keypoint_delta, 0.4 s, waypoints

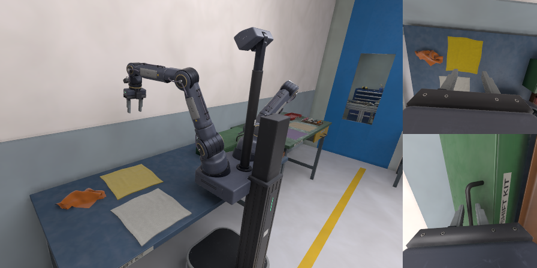R 347 560 1598, -58 57 59, 40 82 -41, 26. L -359 292 1170, -9 99 10, 71 0 70, 56. Base. Camera 1523, 2 33 94, 100 -6 0

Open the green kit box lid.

R501500499502505499497496504 L500500499498500502498501502 B501500500
